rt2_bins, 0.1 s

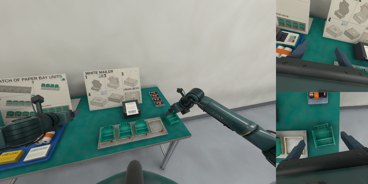R 520 -251 82, 35 14 -93, 37 -93 0, 110. L 433 335 192, 80 16 -58, 19 -98 -1, 83. Base. Camera 117 -3 546, 81 -2 -59, -3 -100 0

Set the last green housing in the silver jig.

0 129 128 123 128 128 128 40 128 128 128 128 128 128 62 128 128 128
